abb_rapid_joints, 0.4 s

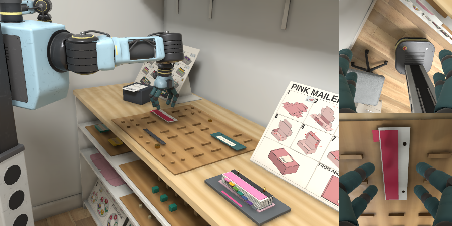R joints 92 41 -108 73 97 -75 66, 564 -266 63, -1 0 -100, 82 -57 0, 54, tips 19 -35 131, 19 35 131, -19 35 131, -19 -35 131. L joints 108 60 -93 116 -76 98 -33, 416 223 237, 0 0 -100, 0 -100 0, 112, tips 19 66 131, 19 -66 131, -19 -66 131, -19 66 131. Torso joints 673. Base. Camera -647 -794 538, 86 35 -36, 39 -92 4
T_ROB_R: MoveAbsJ [92.2,40.5,-107.9,72.8,96.7,-75.2,66.2], vmax, fine, tool0;
T_ROB_R: g_MoveTo 53.9;
T_ROB_R: Set_thumb [18.6,-35.2,130.8];
T_ROB_R: Set_index [18.6,34.9,130.7];
T_ROB_R: Set_middle [-18.6,35.1,130.9];
T_ROB_R: Set_ring [-18.6,-35.0,130.9];
T_ROB_L: MoveAbsJ [108.4,59.8,-92.8,115.8,-76.0,97.7,-33.3], vmax, fine, tool0;
T_ROB_L: g_MoveTo 111.7;
T_ROB_L: Set_thumb [18.6,66.1,131.0];
T_ROB_L: Set_index [18.6,-66.1,131.0];
T_ROB_L: Set_middle [-18.6,-66.1,131.0];
T_ROB_L: Set_ring [-18.6,66.1,131.0];
Set_torso [673.0];
Set_base [0.0,0.0,0.0];

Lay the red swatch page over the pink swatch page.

T_ROB_R: MoveAbsJ [88.3,40.6,-108.4,71.8,95.1,-71.5,65.6], vmax, fine, tool0;
T_ROB_R: g_MoveTo 54.1;
T_ROB_R: Set_thumb [18.6,-35.4,130.8];
T_ROB_R: Set_index [18.6,35.4,130.6];
T_ROB_R: Set_middle [-18.6,35.2,130.8];
T_ROB_R: Set_ring [-18.6,-35.4,130.7];
Set_base [0.1,0.0,0.0];
